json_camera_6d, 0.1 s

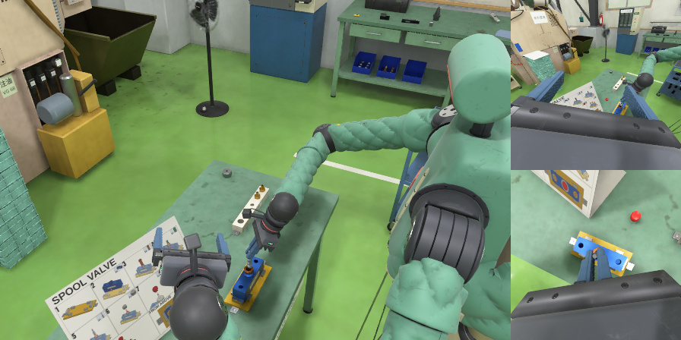R -17 265 1321, -49 75 45, -18 -59 79, 7. L -129 134 820, -20 -43 88, 95 13 28, 110. Base. Camera 1169, 1 -80 -60
{"right": {"position": [-0.017, 0.265, 1.321], "rotation": [-0.855, -0.299, -0.423, -0.182, -0.591, 0.786], "gripper": 0.007}, "left": {"position": [-0.129, 0.134, 0.820], "rotation": [0.240, -0.892, -0.384, 0.950, 0.134, 0.283], "gripper": 0.110}, "base": [0.000, 0.000, 0.000]}

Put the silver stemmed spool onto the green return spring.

{"right": {"position": [-0.021, 0.274, 1.326], "rotation": [-0.856, -0.298, -0.422, -0.182, -0.591, 0.786], "gripper": 0.006}, "left": {"position": [-0.129, 0.134, 0.820], "rotation": [0.241, -0.892, -0.383, 0.950, 0.135, 0.283], "gripper": 0.110}, "base": [0.000, 0.000, 0.000]}
